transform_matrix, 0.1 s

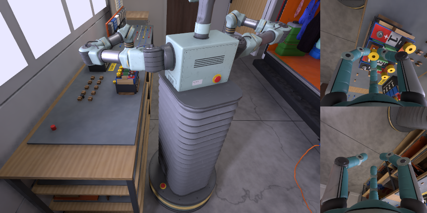R 328 -422 232, 0 0 -100, 33 94 0, 34, tips 0 -25 146, 22 12 147, -22 12 147. L 440 244 177, 0 0 -100, -52 86 0, 21, tips 0 18 146, 15 -9 146, -17 -10 146. Base. Camera -640 439 729, 72 -27 -64, -35 -94 1
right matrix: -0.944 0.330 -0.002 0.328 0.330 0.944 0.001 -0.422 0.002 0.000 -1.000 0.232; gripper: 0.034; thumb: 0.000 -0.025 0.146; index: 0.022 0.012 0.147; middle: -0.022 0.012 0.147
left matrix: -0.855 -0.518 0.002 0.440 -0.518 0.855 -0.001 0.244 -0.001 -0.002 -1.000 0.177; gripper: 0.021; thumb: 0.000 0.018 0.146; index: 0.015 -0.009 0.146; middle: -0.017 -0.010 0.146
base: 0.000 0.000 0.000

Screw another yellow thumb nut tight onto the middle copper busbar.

right matrix: -0.944 0.330 -0.001 0.328 0.330 0.944 0.000 -0.422 0.001 0.000 -1.000 0.232; gripper: 0.035; index: 0.022 0.013 0.147; middle: -0.022 0.013 0.147
left matrix: -0.856 -0.517 0.003 0.441 -0.517 0.856 -0.002 0.244 -0.001 -0.003 -1.000 0.169; gripper: 0.006; thumb: 0.000 0.011 0.143; index: 0.005 -0.004 0.142; middle: -0.007 -0.004 0.141
